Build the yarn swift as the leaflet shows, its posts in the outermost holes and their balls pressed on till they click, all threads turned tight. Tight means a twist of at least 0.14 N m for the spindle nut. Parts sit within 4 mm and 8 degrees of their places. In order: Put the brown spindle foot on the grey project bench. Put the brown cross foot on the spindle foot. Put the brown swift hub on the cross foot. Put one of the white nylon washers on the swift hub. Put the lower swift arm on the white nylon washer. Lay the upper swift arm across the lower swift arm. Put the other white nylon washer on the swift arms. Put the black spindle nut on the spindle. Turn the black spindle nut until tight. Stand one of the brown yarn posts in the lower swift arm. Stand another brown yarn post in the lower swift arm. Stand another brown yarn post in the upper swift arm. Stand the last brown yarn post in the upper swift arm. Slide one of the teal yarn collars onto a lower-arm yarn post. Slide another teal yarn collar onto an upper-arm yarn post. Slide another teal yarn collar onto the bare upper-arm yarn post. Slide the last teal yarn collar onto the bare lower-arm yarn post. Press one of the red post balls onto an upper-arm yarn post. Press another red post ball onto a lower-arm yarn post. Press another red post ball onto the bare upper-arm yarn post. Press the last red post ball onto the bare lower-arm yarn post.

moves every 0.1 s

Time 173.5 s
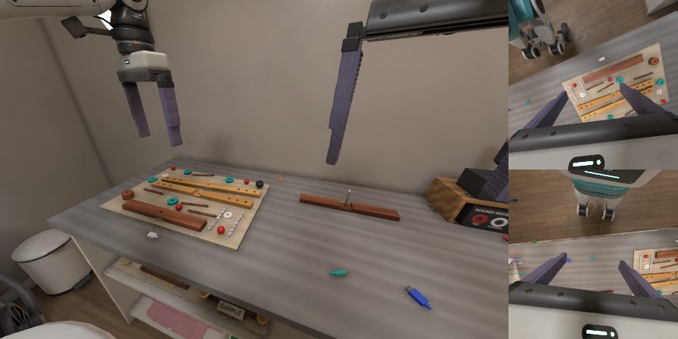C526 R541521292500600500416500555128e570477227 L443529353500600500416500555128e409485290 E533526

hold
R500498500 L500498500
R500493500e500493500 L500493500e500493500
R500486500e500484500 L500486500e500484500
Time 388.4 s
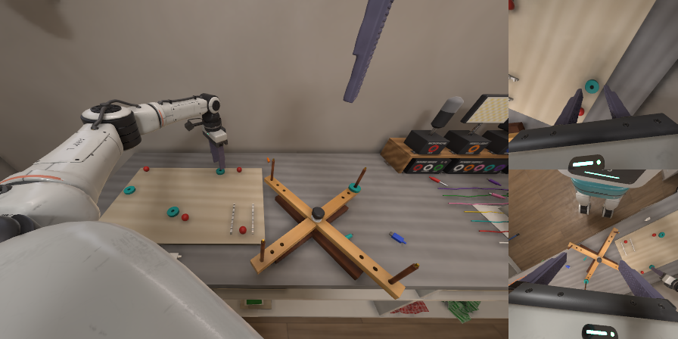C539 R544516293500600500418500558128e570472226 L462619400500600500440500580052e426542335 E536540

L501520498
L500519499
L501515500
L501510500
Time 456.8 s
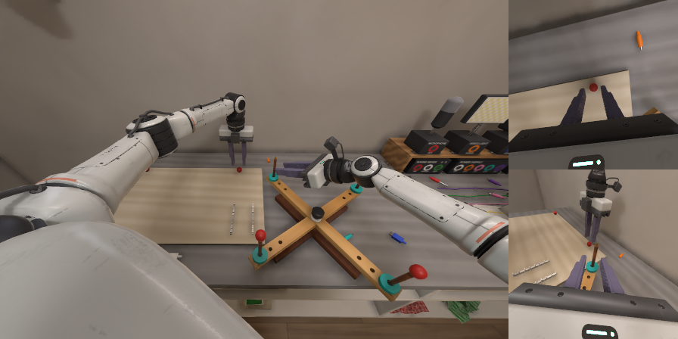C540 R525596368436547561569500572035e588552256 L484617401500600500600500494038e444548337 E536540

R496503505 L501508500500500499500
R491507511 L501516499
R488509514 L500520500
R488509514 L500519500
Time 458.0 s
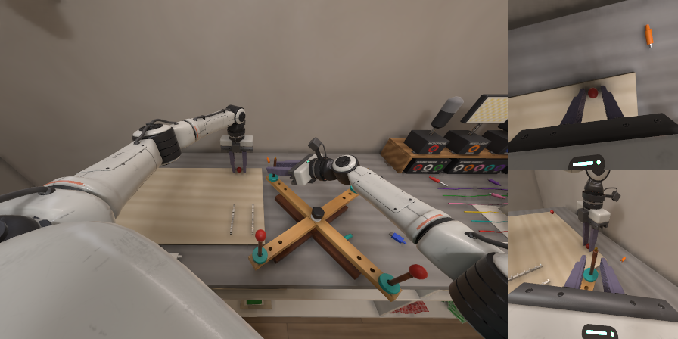C540 R518602376436547561569500573031e573556262 L484628400500600500600500494037e445553337 E536540

hold
hold
hold
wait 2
L500487500
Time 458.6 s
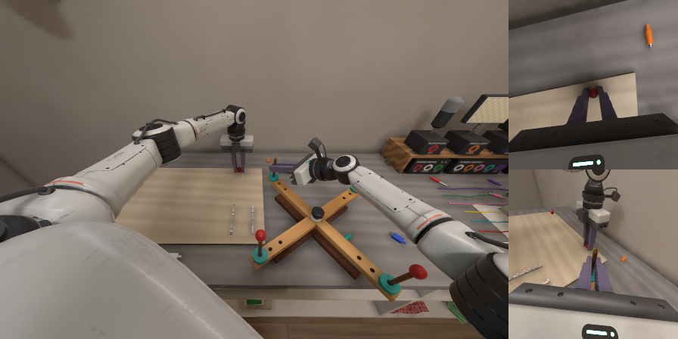C540 R518602376436547561569500572008e573556262 L484628400500600500600500494023e445553337 E536540

R500500499 L500473500
L500459499
L503453497
L515456488
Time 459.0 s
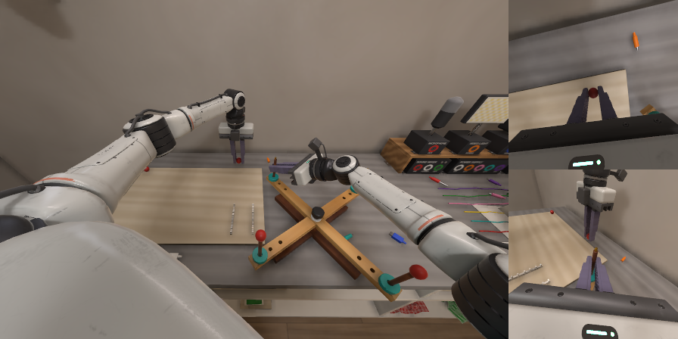C540 R518602376436547561569500572008e574556262 L485612400501600500600499494023e442546337 E536540

L527464478
L534469472e504488501
L536472470e508489501
R500500500 L537473469e512489501
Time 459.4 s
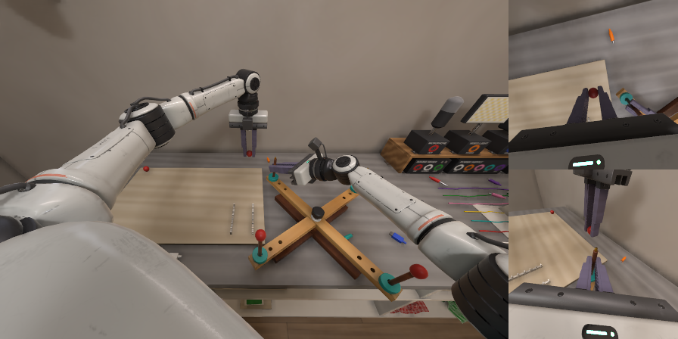C540 R518601376436547561569500573008e574556262 L498597389500600501600500494023e444541338 E536540

L538474470e518491501
L536474471e520492501
L534475472e519490499
L527480478
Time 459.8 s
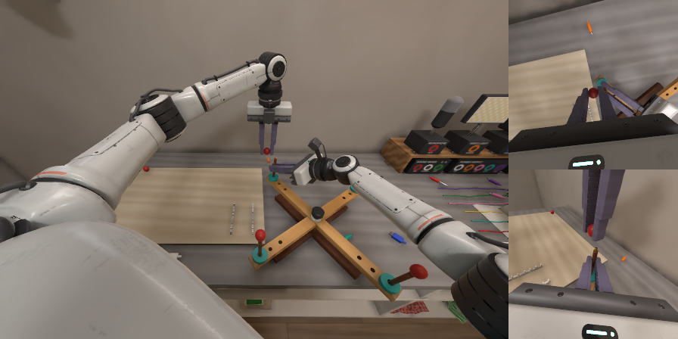C540 R518601376436547561569500572008e574556262 L514585376500600500600500494023e452537338 E536540

L519487485
L510496492
L503502497
L500505498
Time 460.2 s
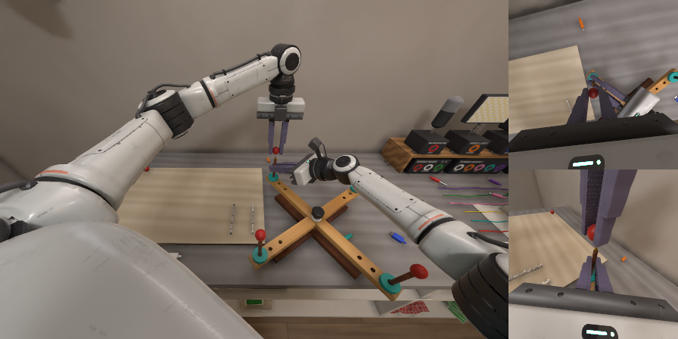C540 R518601376436547561569500572008e574556262 L519582372500600500600500494023e455535338 E536540

L499504499
hold
L500501500
L500501500
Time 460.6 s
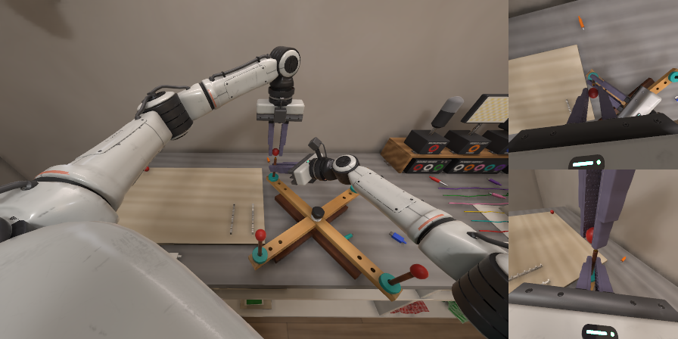C540 R518601376436547561569500572008e574556262 L519583371500600500600500494023e455536338 E536540

hold
hold
L501505503
L502509506
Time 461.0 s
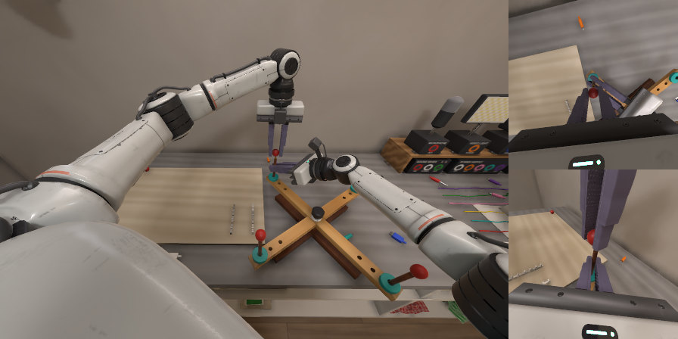C539 R518601376436547561569500572008e574556262 L520585372500600500600500494023e455536338 E536540

L502510506
L502509504
L501508502
L500507500501500500513
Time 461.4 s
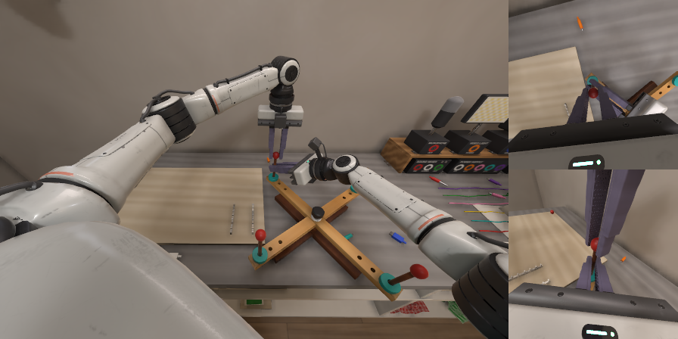C540 R518601376436547561569500572008e574556262 L520589374500600500600500494023e456538338 E536540

L499504500
hold
L500501500
hold
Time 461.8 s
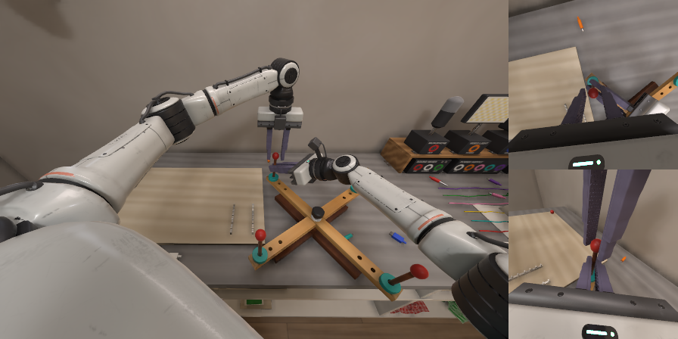C540 R518601376436547561569500572008e574556262 L520589374500600501600500494036e456539338 E536540

hold
L500498500
L500493500
L500488500
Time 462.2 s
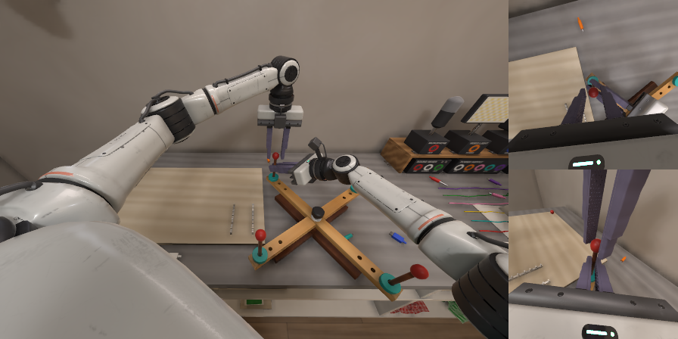C540 R518601376436547561569500572008e574556262 L520588374500600501600500494036e456538338 E536540

L501486500
L501487500
L500492500
hold
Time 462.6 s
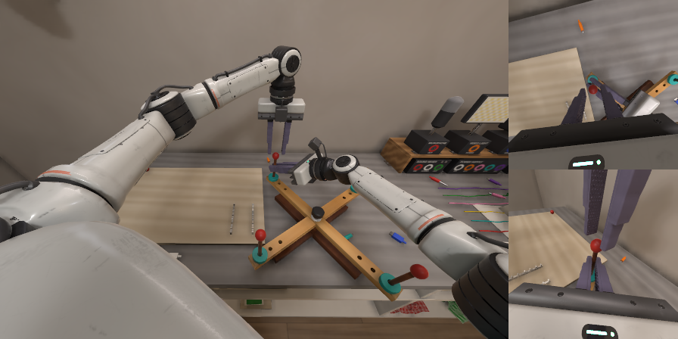C540 R518601376436547561569500572008e574556262 L520583374500600501600500494036e457536338 E536540

hold
L500500500500500500464
hold
hold
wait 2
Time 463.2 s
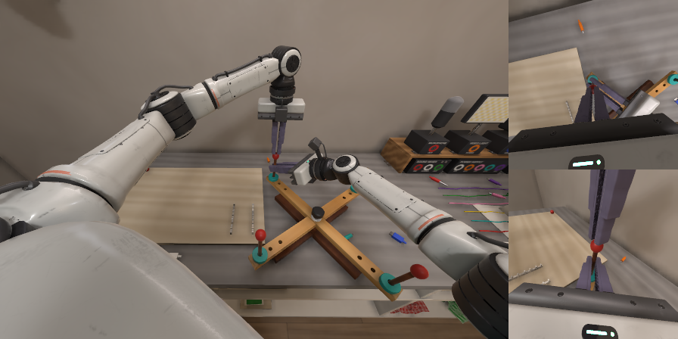C540 R518601376436547561569500572008e574556262 L520583374500600501600500494006e457536338 E536540

hold
L500501500
R500499500 L500503500
R500498500 L500504500
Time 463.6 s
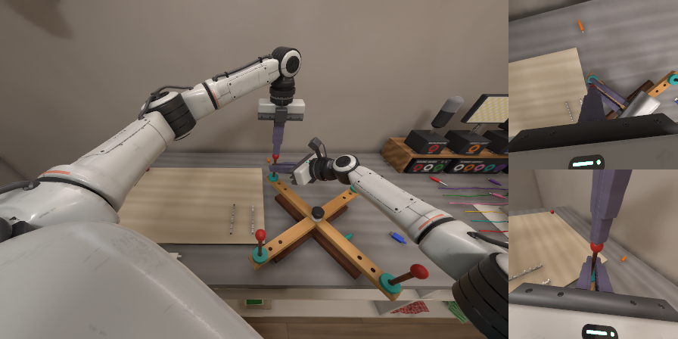C540 R518601376436547561569500572008e574556262 L520584373500600501600500494000e457536338 E536540

R500494500 L499506500
R500490500 L499508500
R500486501 L499511500
R500484501 L499514500
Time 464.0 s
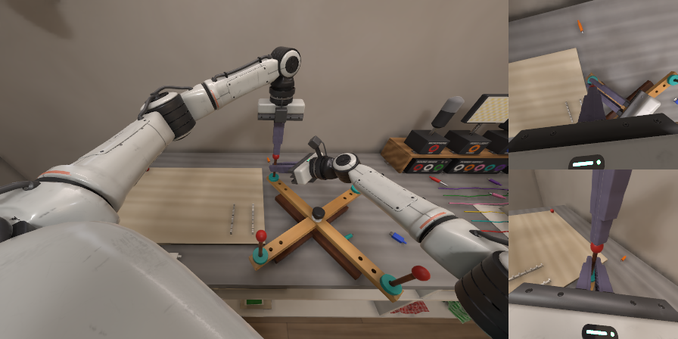C540 R518601375437549560569501572008e574555262 L521584374501600501600499494000e456536338 E536540

R499483501
hold
hold
hold
R499489502 L499512500
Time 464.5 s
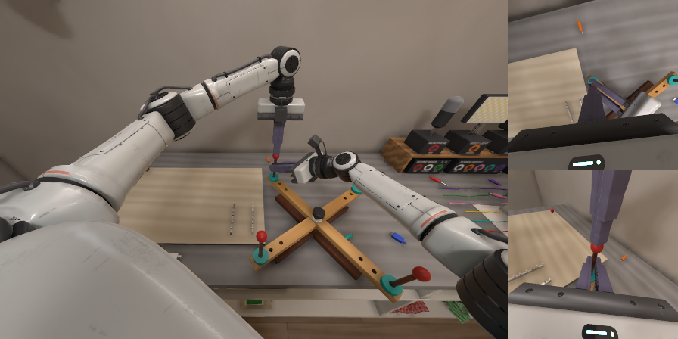C540 R518601375437549560569501572008e574554262 L521583374501600501600499494000e456536338 E536540

R499493502 L499508500
R499497501 L499504500
R499502501 L499501500499499501537
R500503500 L499501500
